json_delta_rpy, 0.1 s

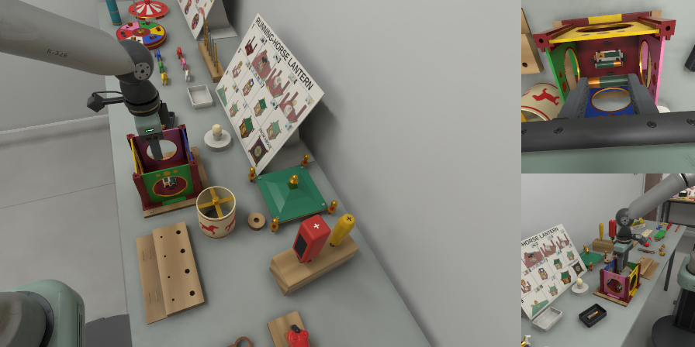R 340 -329 146, 0 0 -100, 100 0 0, 47. Base. Camera -187 -355 684, 55 -27 -79, -35 -93 8

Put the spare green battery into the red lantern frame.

{"arm": {"position": {"x": -0.1, "y": 0.1, "z": -20.4}, "grip": 0.35}}
